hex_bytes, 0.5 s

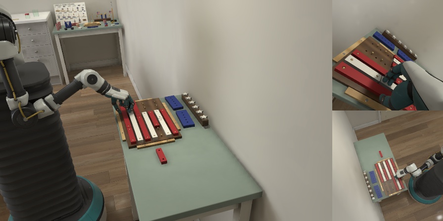R -223 617 1113, 10 100 1, 96 -10 24, 27, tips 15 26 124, 24 68 126, 6 68 126, -10 43 56, -22 42 51. Base. Camera 663, -2 49 87, 100 4 0

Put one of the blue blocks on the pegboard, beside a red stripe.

8EFBA376784682C7AE69C7FF7618008018917F28008967F48017F084D8087E4850800800800
